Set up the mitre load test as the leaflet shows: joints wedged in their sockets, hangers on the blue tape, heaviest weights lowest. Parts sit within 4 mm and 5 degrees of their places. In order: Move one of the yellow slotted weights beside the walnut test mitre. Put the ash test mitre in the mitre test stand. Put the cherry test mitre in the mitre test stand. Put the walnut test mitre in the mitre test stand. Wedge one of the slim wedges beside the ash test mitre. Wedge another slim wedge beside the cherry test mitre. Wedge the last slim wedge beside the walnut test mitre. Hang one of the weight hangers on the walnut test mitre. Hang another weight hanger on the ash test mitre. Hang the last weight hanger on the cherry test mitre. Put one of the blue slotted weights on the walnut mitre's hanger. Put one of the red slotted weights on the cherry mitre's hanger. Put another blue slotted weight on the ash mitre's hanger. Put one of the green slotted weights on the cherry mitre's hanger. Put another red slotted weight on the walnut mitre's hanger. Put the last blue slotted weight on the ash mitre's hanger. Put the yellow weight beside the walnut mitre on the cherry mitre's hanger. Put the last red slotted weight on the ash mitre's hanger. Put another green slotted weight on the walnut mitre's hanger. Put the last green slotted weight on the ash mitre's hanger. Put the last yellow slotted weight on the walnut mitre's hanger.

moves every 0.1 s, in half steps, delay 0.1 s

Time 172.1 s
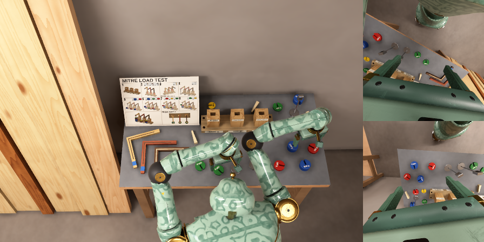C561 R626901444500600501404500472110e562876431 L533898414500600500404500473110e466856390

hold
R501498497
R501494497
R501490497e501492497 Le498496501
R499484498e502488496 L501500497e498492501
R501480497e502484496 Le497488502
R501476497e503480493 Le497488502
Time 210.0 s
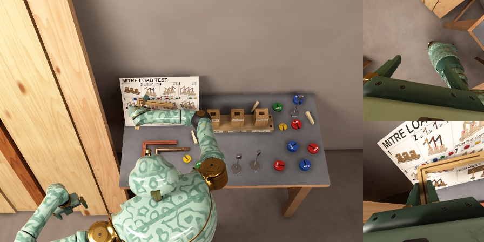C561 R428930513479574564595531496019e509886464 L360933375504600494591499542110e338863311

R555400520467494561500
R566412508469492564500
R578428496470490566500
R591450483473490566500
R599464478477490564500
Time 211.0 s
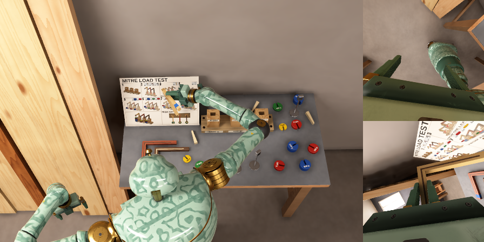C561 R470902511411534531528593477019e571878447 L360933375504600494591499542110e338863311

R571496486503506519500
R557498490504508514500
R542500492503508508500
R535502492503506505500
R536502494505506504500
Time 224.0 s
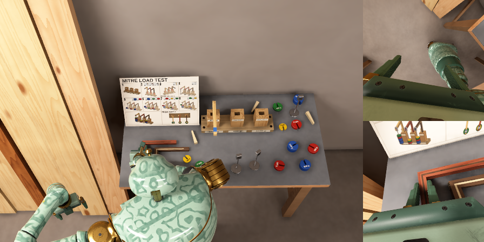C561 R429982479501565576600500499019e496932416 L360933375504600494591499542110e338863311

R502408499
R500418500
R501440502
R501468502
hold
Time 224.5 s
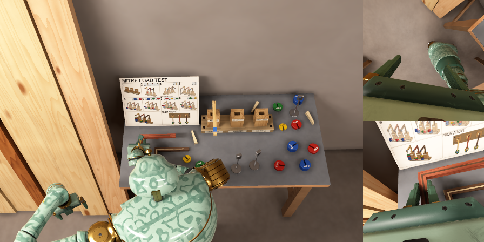C561 R429964479501565576600500499019e497933414 L360933375504600494591499542110e338863311

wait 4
R499498498
hold
hold
R500498500
hold
B500499499
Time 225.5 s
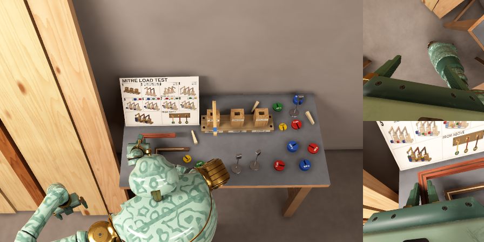C561 R429963479501565576600500499019e497933414 L360933375504600494591499542110e338863311

B501495490
B503486473
B505477456
B506471444
B506469439
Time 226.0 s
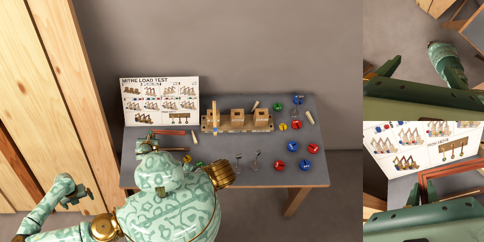C561 R446963487508564576599500490019e505933416 L368933390503600494594499534110e340863324

B506470442
B505475452
B503483467
hold
hold
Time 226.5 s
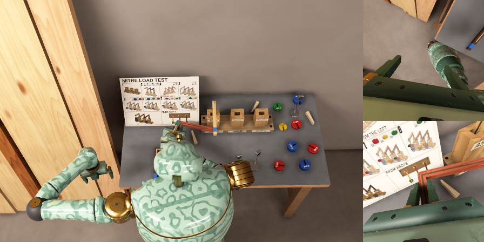C561 R480963498520565573596500473019e528933417 L387933415502600493599500517110e348863357

hold
hold
hold
hold
hold
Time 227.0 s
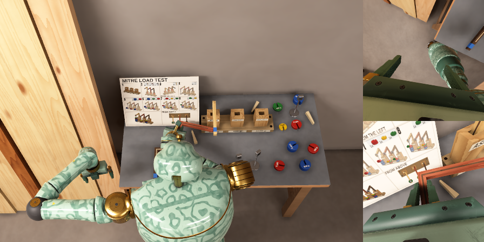C561 R479963498520565573596500473019e528933417 L387933415502600493598499517110e348863358

hold
hold
hold
R470452516507492519500
R439406534513484539500
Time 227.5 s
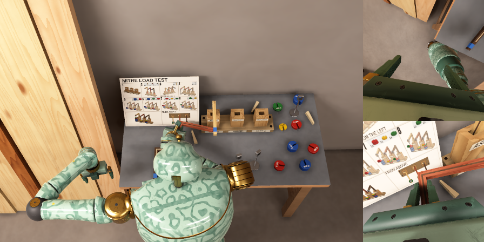C561 R479963498519565574596501474019e528933417 L386933415502600493598499517110e348863358

R425382542516480549500
R428382543516478549500
R438384541515480547500
R451388538514482545500
R473398531512482542500
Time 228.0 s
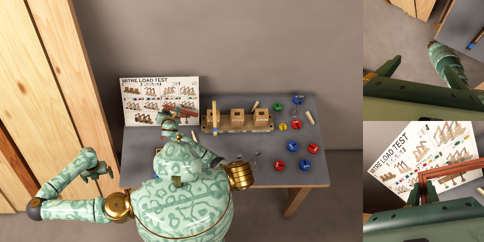C561 R461933508480554582590544493019e529929426 L386933415502600493598499517110e348863358

R497410525511484536500
R527420521507488531500
R550430516503490524500
R577442510500490519500
R598454505498492515500
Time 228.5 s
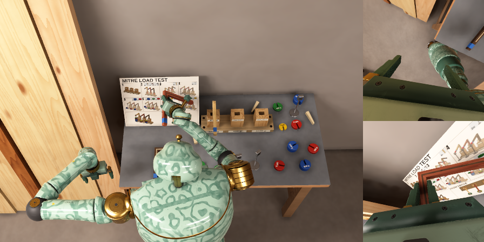C561 R465911514457540581573568506019e538926433 L386933415502600493598499517110e348863358

R617462502496494512500
R626466501494496509500
R629470499494498509500e611480485
R632476495494498513500e613478469
R631482494495500518500e612478453
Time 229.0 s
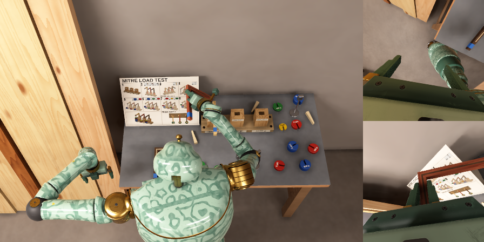C561 R497901515449538577565576506019e565923432 L386933415502600493598499517110e348863358

R632488493496502524500e608476439
R634494491496504528500e599480421
R632498488497504533500e584482412
R631504486496504535500e569482407
R631508484497504537500e554484409
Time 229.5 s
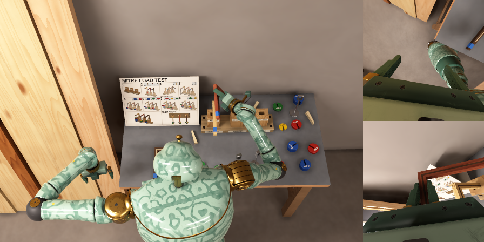C561 R531899512442527577544590502019e591917416 L386933415502600493598499517110e348863358

R631512484500502538500e531494417
R630516482500500538500e505512433
R629520480500500538500e484526451
R622522480499498536500
R595516483499498529500
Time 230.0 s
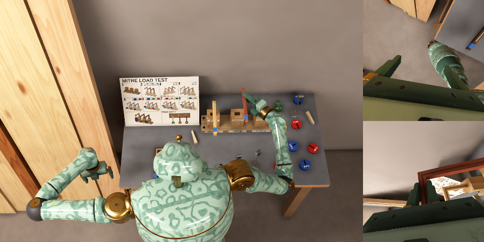C561 R565902508437507577512599501019e598918397 L386933415502600493598499517110e348863358

R564512488500500519500
R530508495
R509504499499500503500
hold
hold
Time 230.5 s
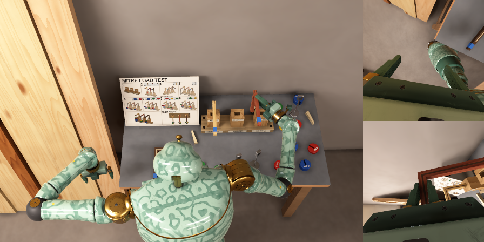C561 R577904506436500577500600501019e595920395 L386933415502600493598499517110e348863358

hold
hold
R500502500
hold
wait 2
R477502500
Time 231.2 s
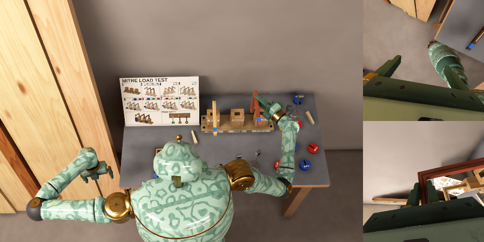C561 R577905506436500577500600501019e595920395 L386933415502600493598499517110e348863358

R452504502499502503500
R440506502
R442506501498502501500
R449506501498502501500e491508494
R460508499e492506495
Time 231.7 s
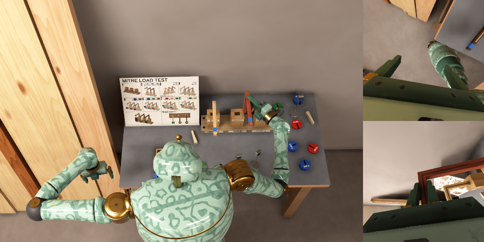C561 R566906506437500578499600500019e592923394 L386933415502600493598499517110e348863358

R476514499e491508496
R490516499
R499520498
R501520497
R500514500
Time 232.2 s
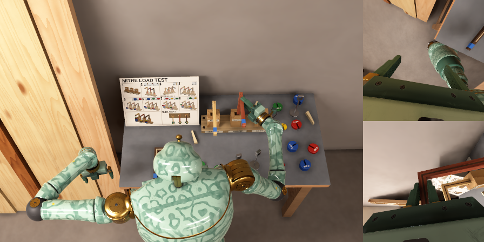C561 R560910507438500578499600499019e589925393 L386933415502600493598499517110e348863358

R500506500
hold
hold
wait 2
R500496500
R502496499
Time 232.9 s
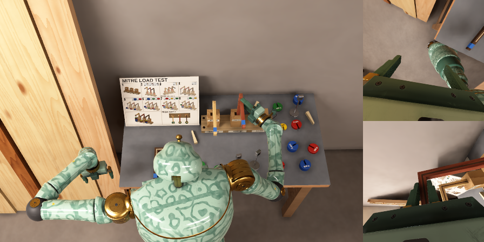C561 R560912506438500578499600499019e588926393 L386933415502600493598499517110e348863358

hold
hold
hold
R498512501
R497526499501500497500
R497530499
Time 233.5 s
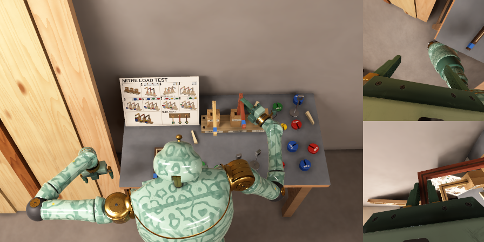C561 R560913507438500578499600499019e588926393 L386933415502600493598499517110e348863358

R497528499500500496500
R498518501
hold
hold
hold
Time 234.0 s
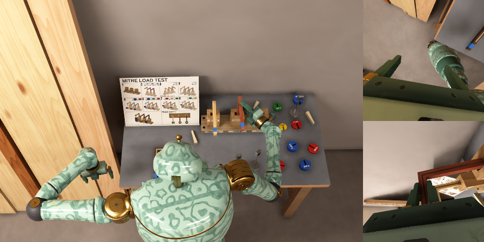C561 R559919507437501578501600499019e585928393 L386933415502600493598499517110e348863358

R500514500501500497500
R500528500500500496500
R502532499
R502528499
R504522500
R504518500500502500500
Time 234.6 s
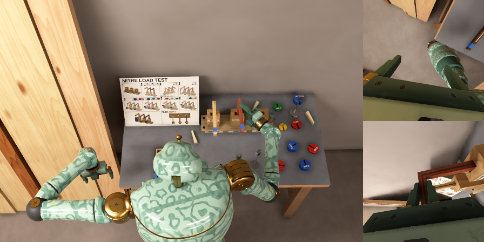C561 R559924507437502578502600499019e583930393 L386933415502600493598499517110e348863358

R506516499
R504512500500500500500
R504506500500500500500
hold
hold
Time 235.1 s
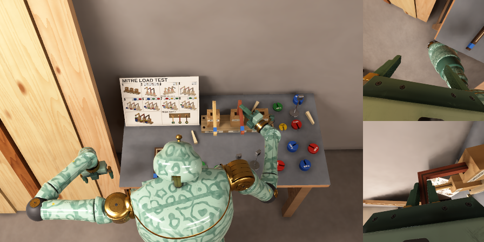C561 R560928506438501578500600499019e581931393 L386933415502600493598499517110e348863358

hold
R502500499500500500521
hold
hold
hold
R512498497
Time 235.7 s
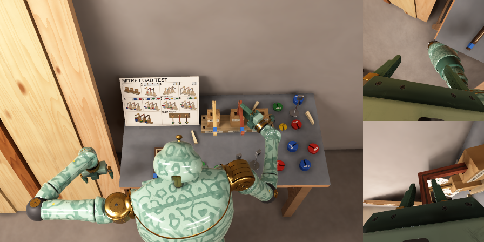C561 R560928506438501578500600499040e580931393 L386933415502600493598499517110e348863358

R537498491499500498500
R544486498497502492500
R528466518494508483500
R505442542492512472500e566452522
R483426560488516463500e584428544
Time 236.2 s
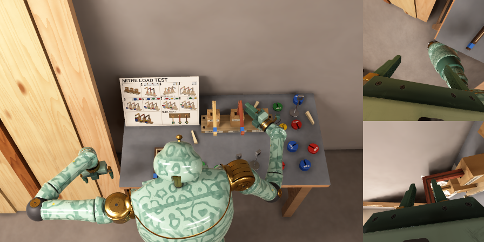C561 R567925507440506580506600497040e586927393 L386933415502600493598499517110e348863358

R466424559488514458500e580416560
R452432547489512460500e557428568
R439452524491508463500e525454562
R425474500491502468500e500480549
R410496476494496471500e487498536
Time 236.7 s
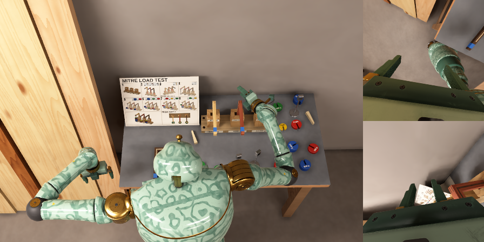C561 R557908520454532583538591486040e602911408 L386933415502600493598499517110e348863358

R398516458493490474500e479512527
R389528447492486476500e471522525
R384532443492484476500e461526529
R384532443494484475500e453528534
R387530444494486475500e445530537
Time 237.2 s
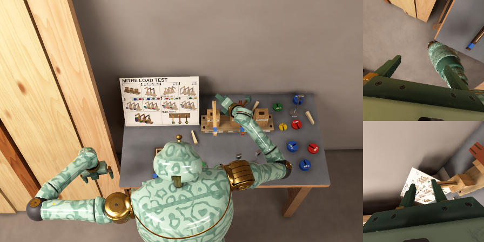C561 R529912509457548576560578485040e595914416 L386933415502600493598499517110e348863358

R387532444492486476500e433532540
R387530444492484476500e421534540
R386530442492484476500e410534537
R387530444493484478500e403532533
R389534444493486478500e397528524
